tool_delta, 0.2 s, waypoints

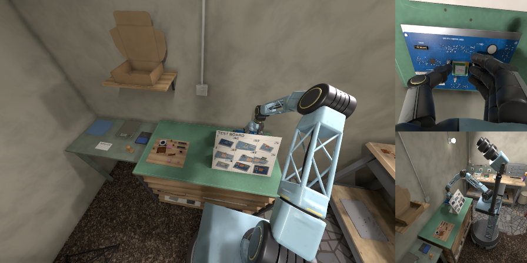R 455 863 722, 0 100 0, -99 0 13, 38, tips 0 -32 176, 30 30 178, 0 30 178, -30 30 178. Base. Head 15 48. Camera 1741, 0 74 67, 100 0 0

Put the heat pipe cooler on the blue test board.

R505499501500500501500t500500500i500499500m500500501r500500500 B500500500
